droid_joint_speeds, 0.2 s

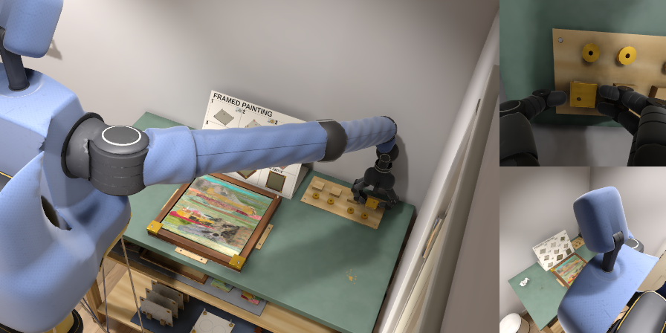R joints 77 43 -118 37 -58 22 2, 864 -735 20, 0 0 -100, 0 100 0, 49, tips 0 -37 159, 15 35 161, -15 35 161. Torso joints 928. Base. Camera -646 -862 1571, 66 28 -70, 43 -90 5

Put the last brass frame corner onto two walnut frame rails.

[0.00, 0.00, 0.00, 0.01, 0.00, -0.01, 0.00, 0.69, 0.000, 0.011, -0.007, 0.000, -0.007, 0.001, 0.000, -0.006, -0.002, 0.000, 0.000, 0.000, 0.00]
